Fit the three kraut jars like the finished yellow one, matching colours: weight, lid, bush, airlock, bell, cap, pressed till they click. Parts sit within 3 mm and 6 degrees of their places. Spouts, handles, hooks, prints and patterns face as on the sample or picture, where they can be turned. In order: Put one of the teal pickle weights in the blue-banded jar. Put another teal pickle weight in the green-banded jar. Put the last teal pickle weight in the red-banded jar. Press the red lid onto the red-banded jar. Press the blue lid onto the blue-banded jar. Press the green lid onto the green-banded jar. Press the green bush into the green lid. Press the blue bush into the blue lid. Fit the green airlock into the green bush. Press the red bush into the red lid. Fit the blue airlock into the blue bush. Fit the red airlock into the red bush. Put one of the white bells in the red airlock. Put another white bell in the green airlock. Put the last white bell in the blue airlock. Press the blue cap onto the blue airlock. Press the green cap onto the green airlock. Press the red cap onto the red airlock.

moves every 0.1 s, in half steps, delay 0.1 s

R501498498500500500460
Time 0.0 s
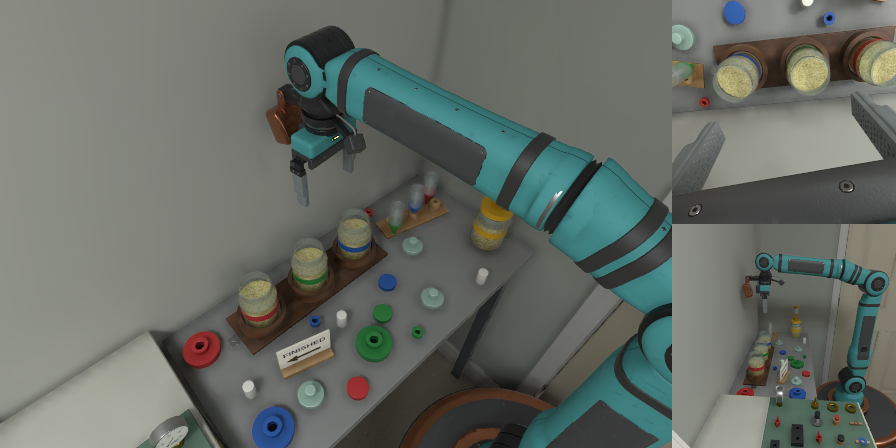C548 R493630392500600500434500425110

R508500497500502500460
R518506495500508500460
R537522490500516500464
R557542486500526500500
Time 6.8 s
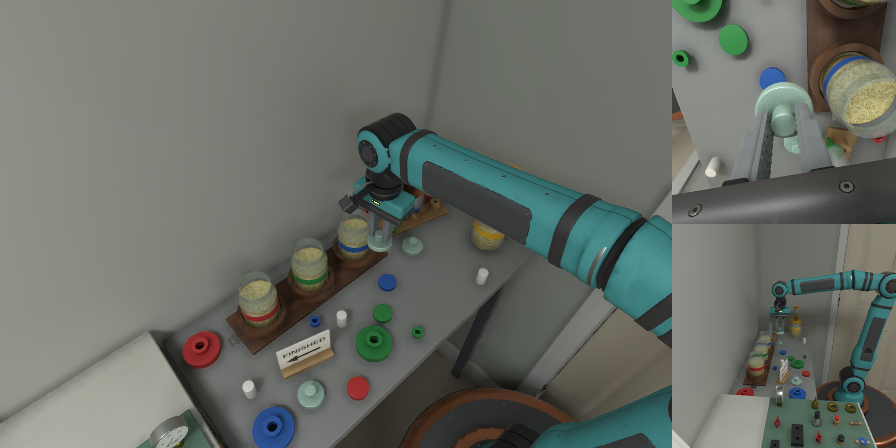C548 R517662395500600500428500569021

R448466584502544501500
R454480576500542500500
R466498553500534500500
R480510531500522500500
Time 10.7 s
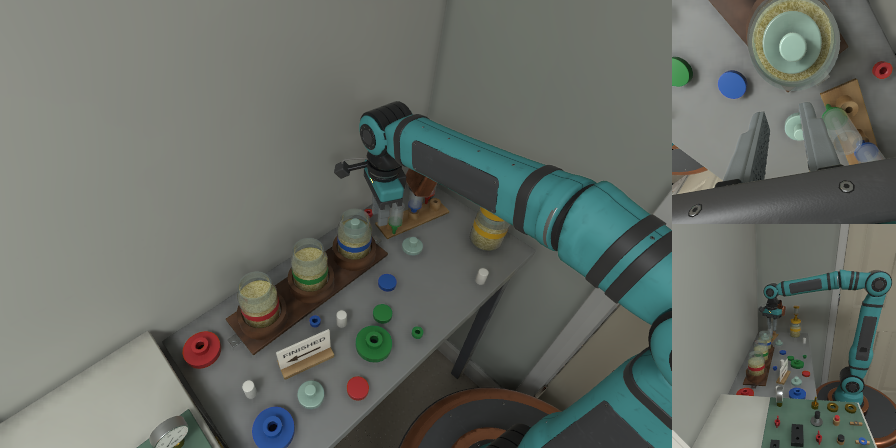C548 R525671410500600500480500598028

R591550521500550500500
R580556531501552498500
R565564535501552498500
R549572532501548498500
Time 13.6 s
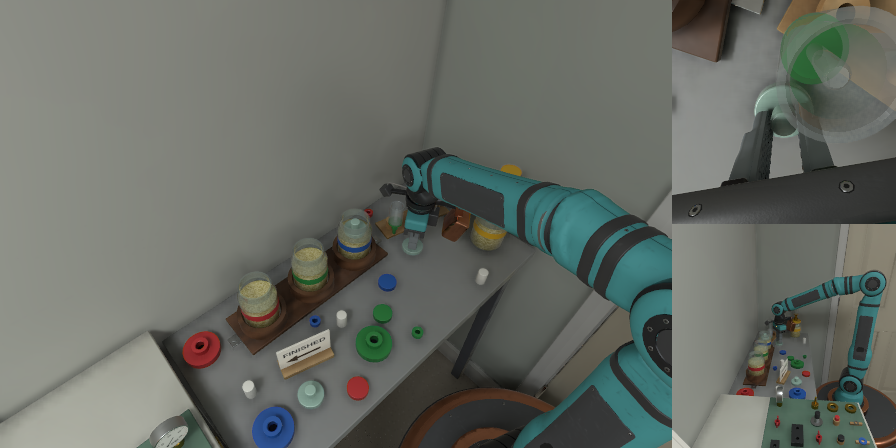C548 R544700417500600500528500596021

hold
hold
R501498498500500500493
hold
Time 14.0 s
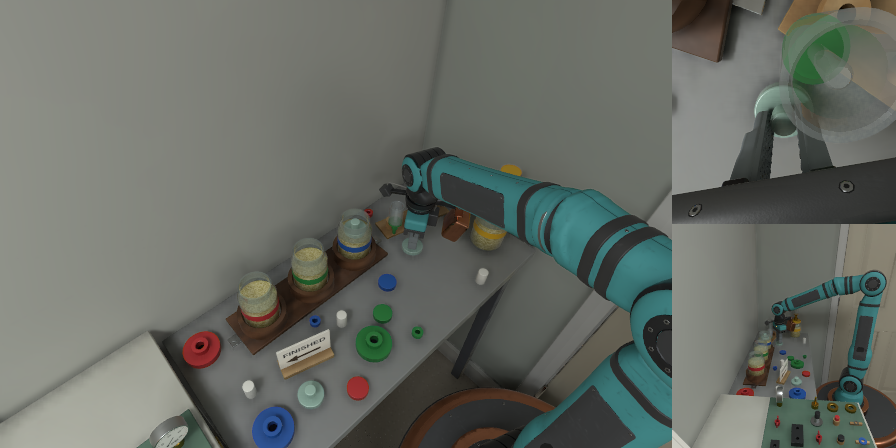C548 R544700417500600500528500596020

hold
R501496498
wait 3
R500482496
R493464490500498500500
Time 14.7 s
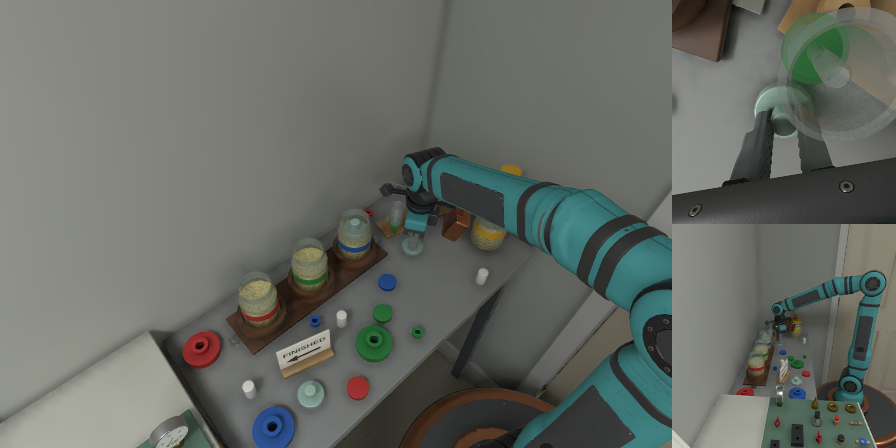C548 R544700417500600500528500596020

R478438471500496500500
R461422450500492500500
R444414429500490500500
R431414417500488500500
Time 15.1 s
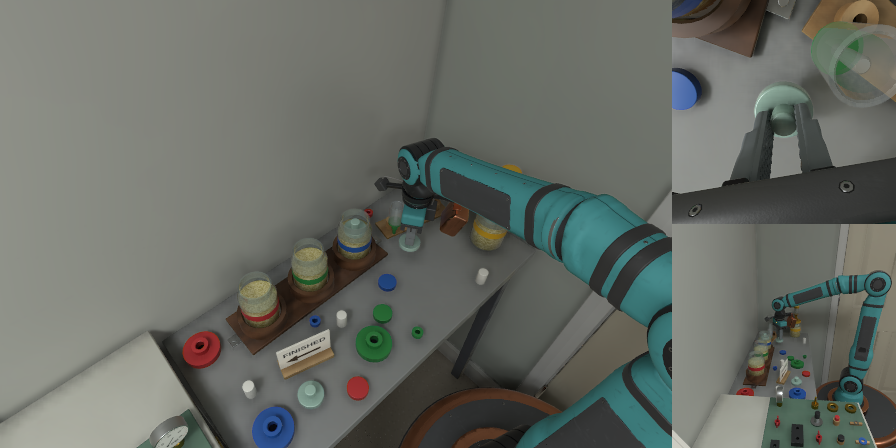C548 R538688410500600500524500597020

R422422413499488502500
R414426416499488502500
R406428426499488502500
R398430438499488502500
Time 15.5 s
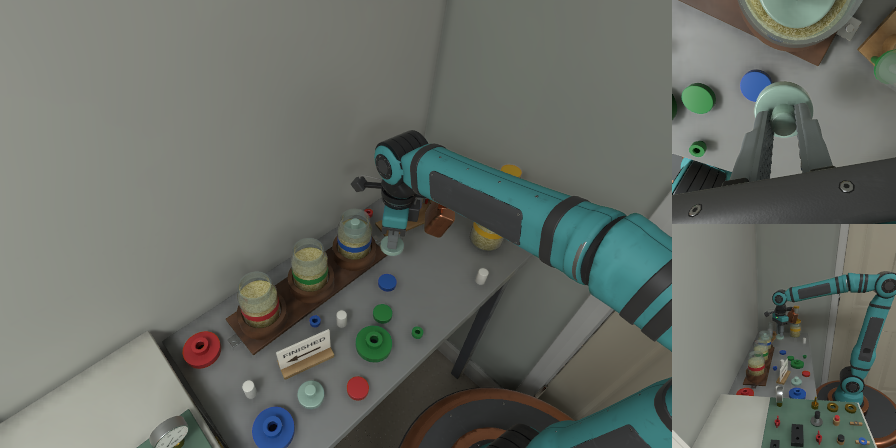C548 R524675396500600501517499598020

R389432454499486502500
R382434466499486502500
R375438480497486501500
R374446488497488501500
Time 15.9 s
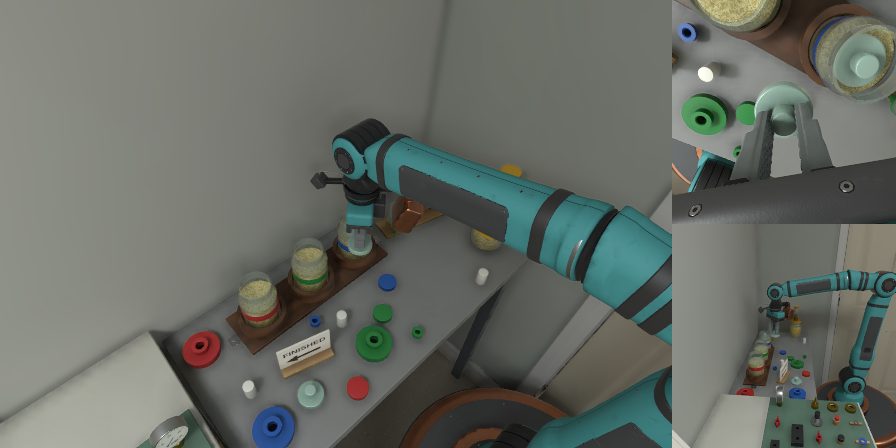C548 R503663389500600500509500600020

R380458495499490502500
R392474496499490502500
R423494497
R452510499500494500500
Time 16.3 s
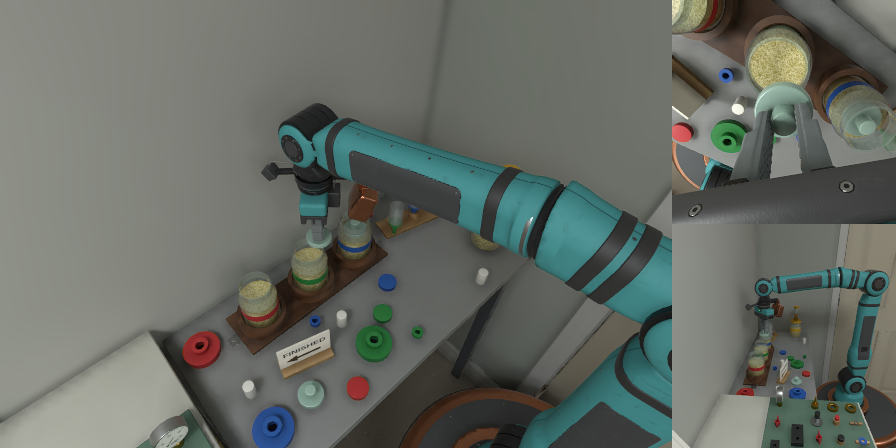C548 R484658388500600500503500600020

R478514499
hold
R500500500
hold
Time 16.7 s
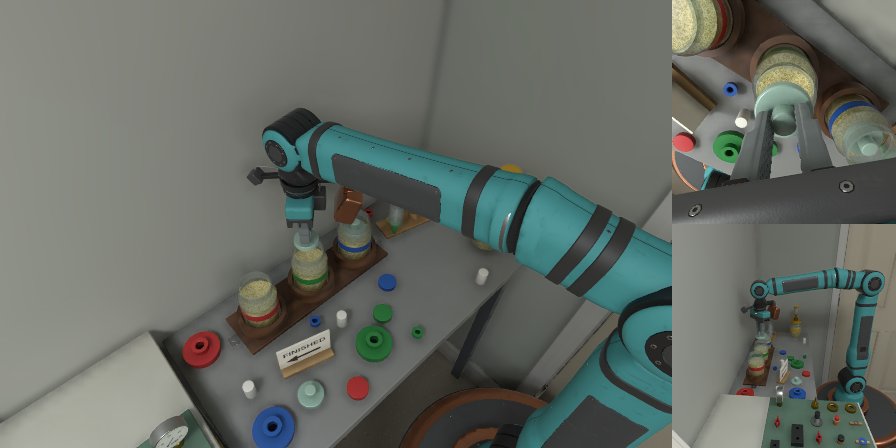C548 R481660388500600500502500600020

hold
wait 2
R503512499
R503530499
R503546499
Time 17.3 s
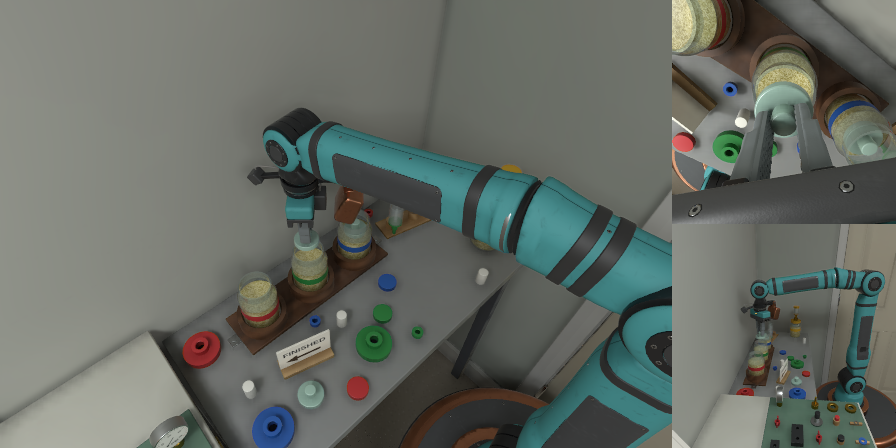C548 R481661389500600500502500600020

R503550499
R501548498
R503548499
R501542498
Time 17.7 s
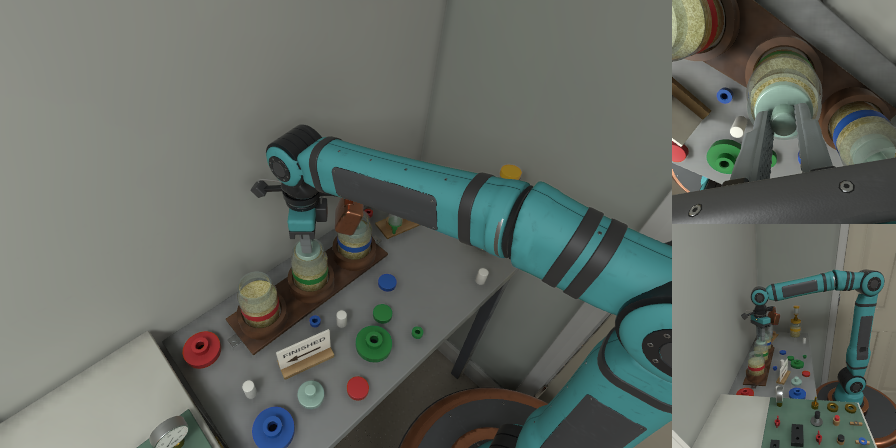C548 R481670389500600500502500600020

R503536499
R501520498
hold
hold
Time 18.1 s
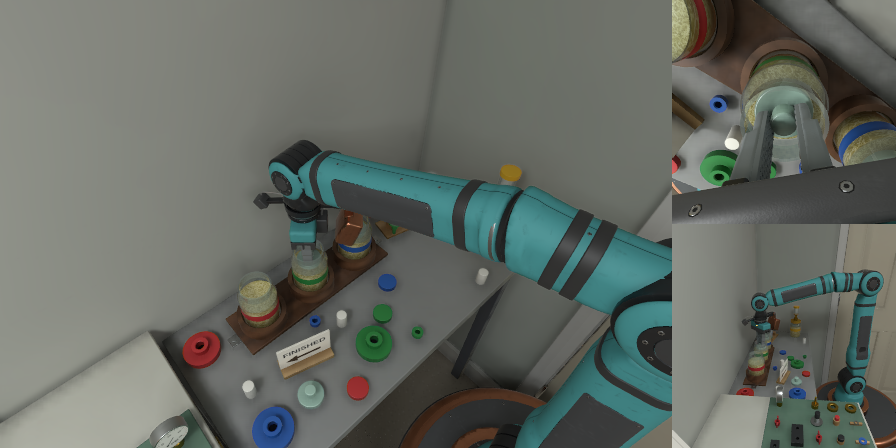C548 R482676388500600500502500600020

hold
R502498501499500502510
R502498501499500502507
hold
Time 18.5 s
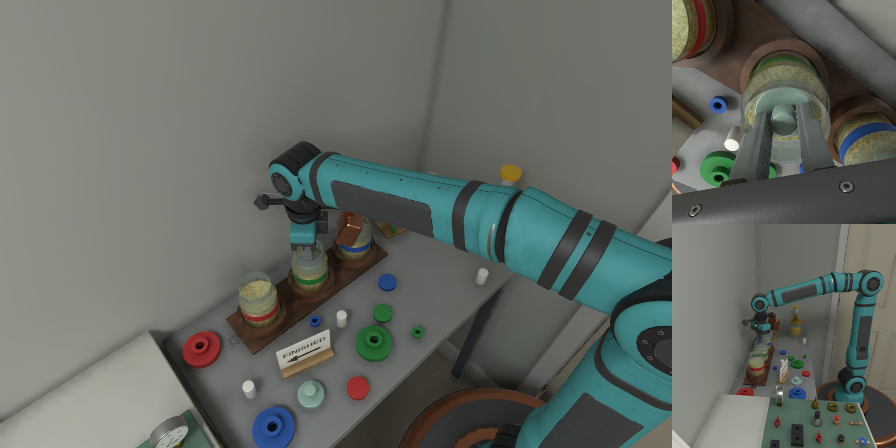C548 R482676389500600500502500600030

R501498498
hold
hold
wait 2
R501484498
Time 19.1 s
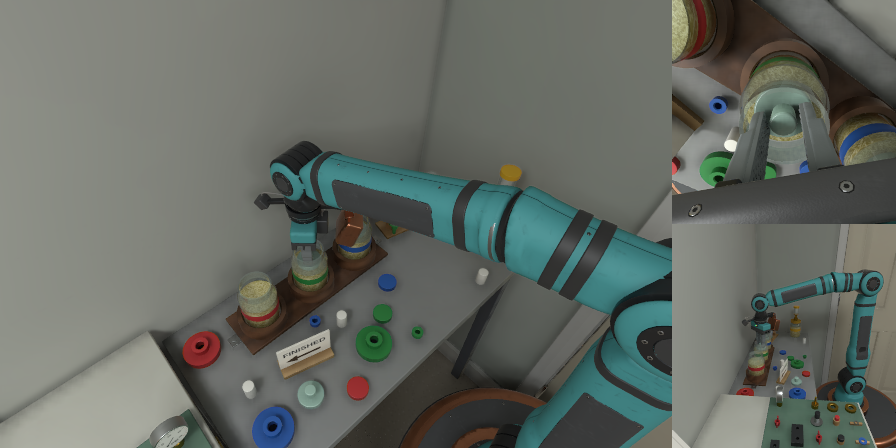C548 R482676389500600500502500600027

R501470498
R501454492
R503452479
R504462451500496500500
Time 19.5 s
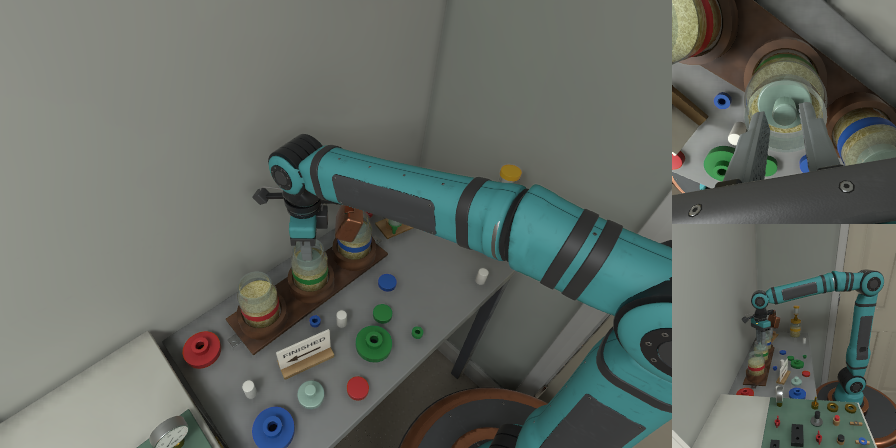C548 R481670387500600500502500600027

R505480419500494500500
R506498391500492500500
R506512376500490500500
R506520372500490500500
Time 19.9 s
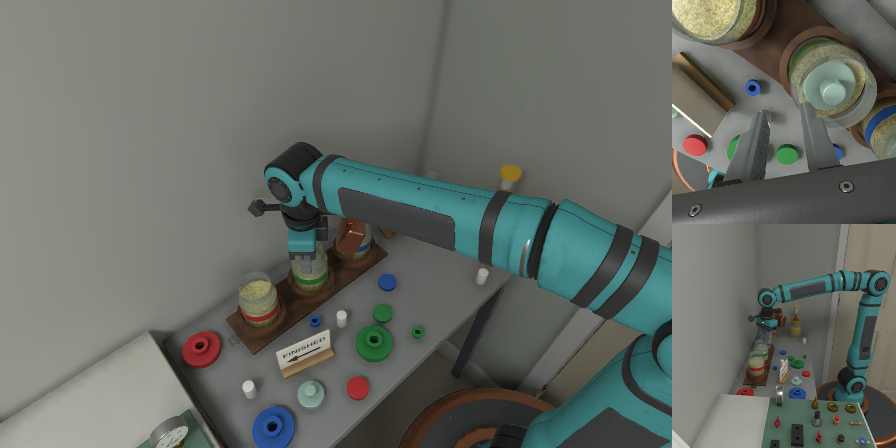C548 R482669371500600500498500600027

R505526369500490500515
R505530369500490500500
R507534370498490499500
R505540373497490501500
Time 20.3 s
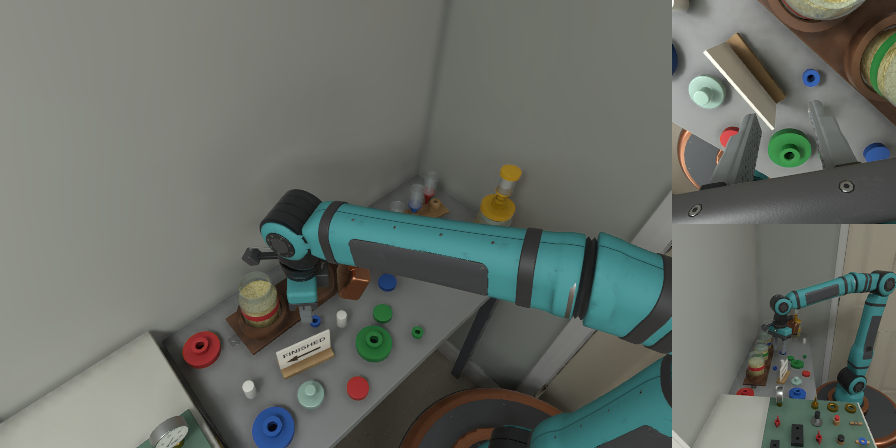C548 R483674348500600501492499600042

R506550378497490501500
R506562391499490502500
R505570408500492500500
R502564440
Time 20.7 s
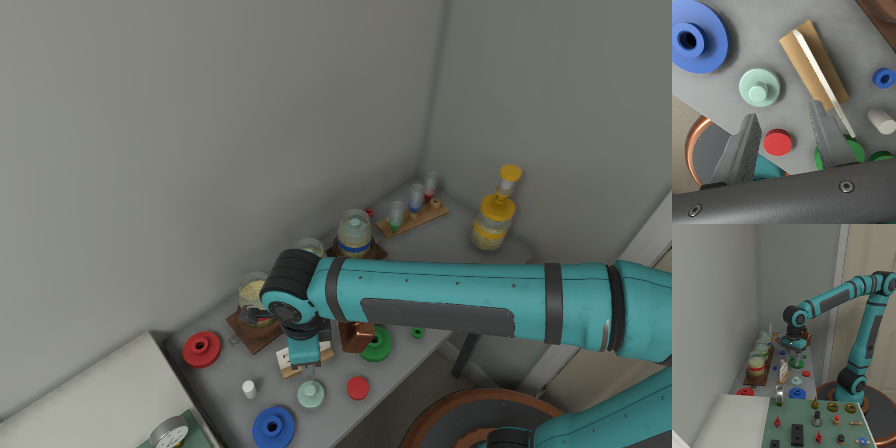C548 R484684329500600501486499599042

R501550468498498499500
R501530487
hold
hold
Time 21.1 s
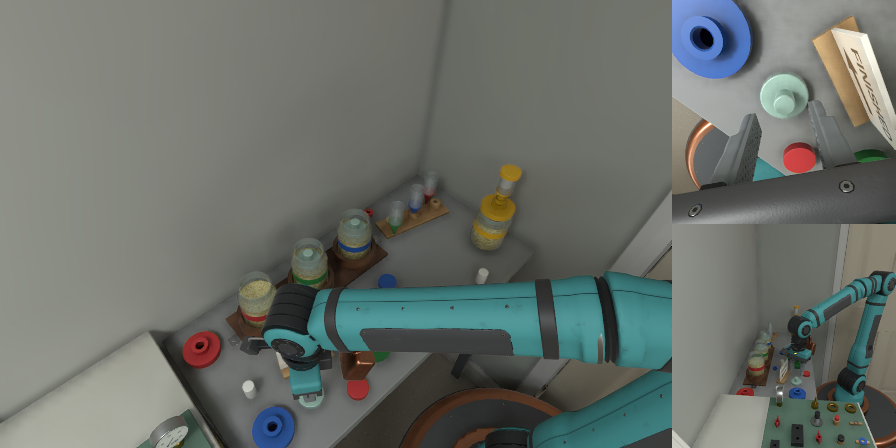C548 R484692325500600500485500599042

hold
R502506501
R502516501
R502532501
R502540501
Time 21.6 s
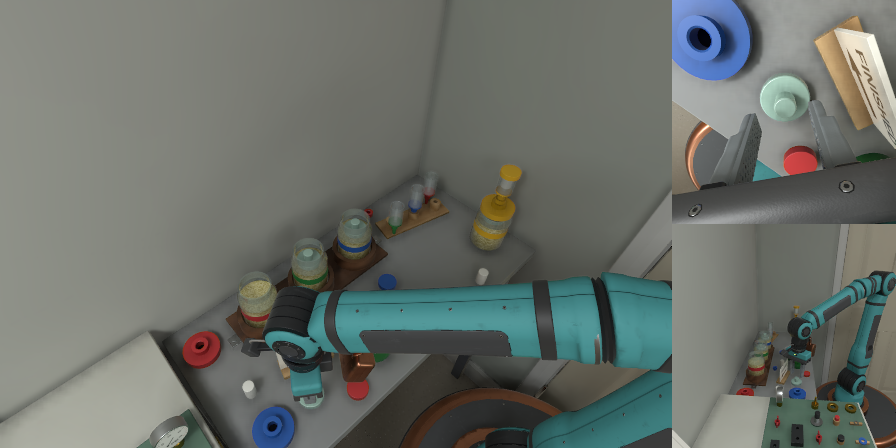C548 R484694325500600500485500599042

R502538501
R503528499
hold
hold
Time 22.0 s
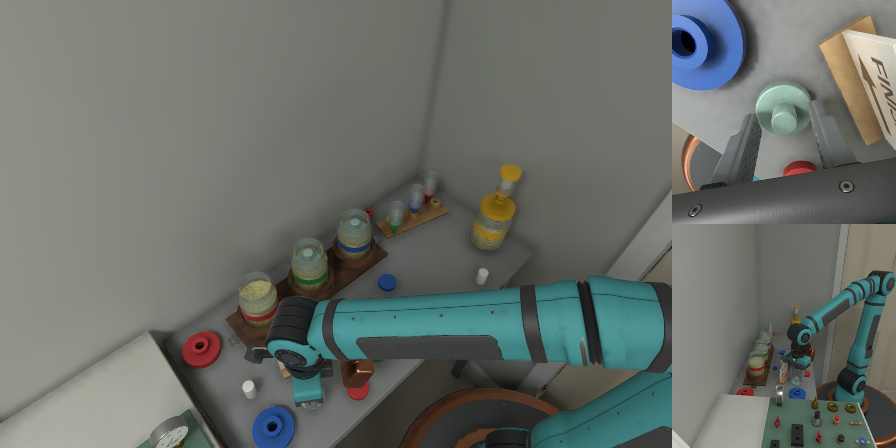C548 R484700325500600500485500599042

hold
R502498501500500500493
hold
R502498501500500500493
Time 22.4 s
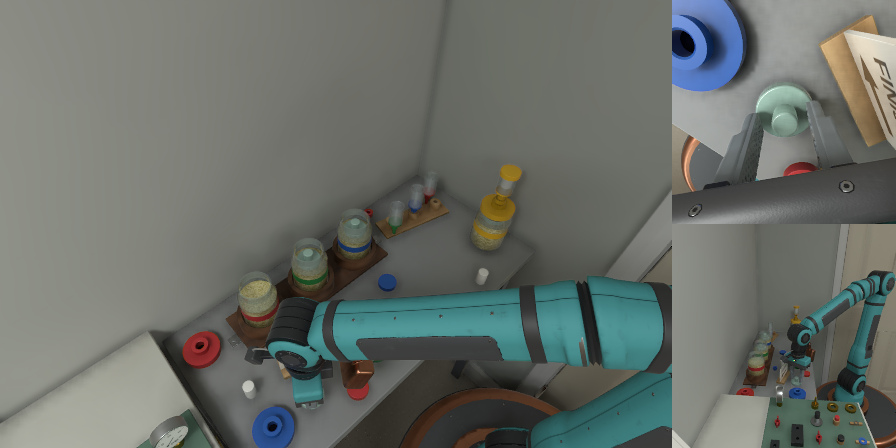C548 R484700325500600500485500599035

R503498499500500500493
R503498499500500500493
R501498498499500502493
R501498498499500502493
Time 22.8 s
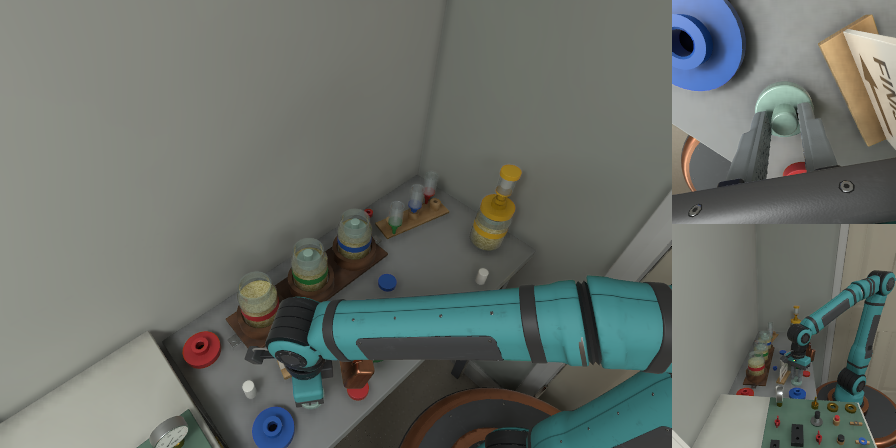C548 R484700325500600500485500599022

R501498498500500500493
hold
R502498501500500500493
hold
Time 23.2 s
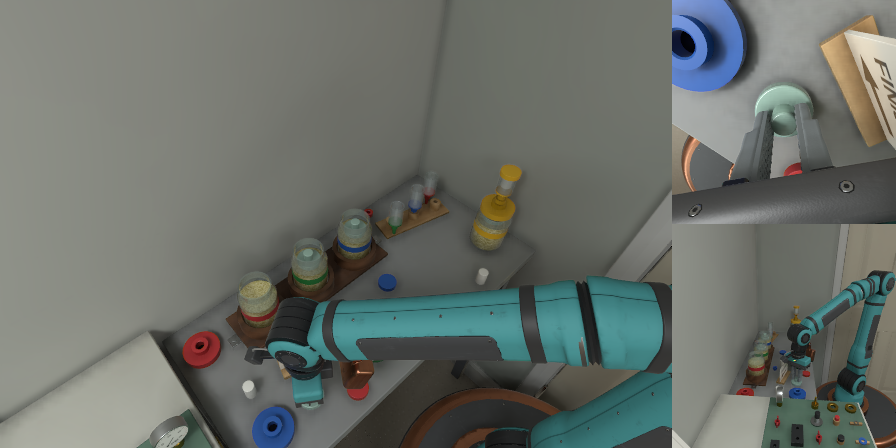C548 R484700325500600500485500599020

hold
hold
R503484499
R500466500
R498432504500498500500
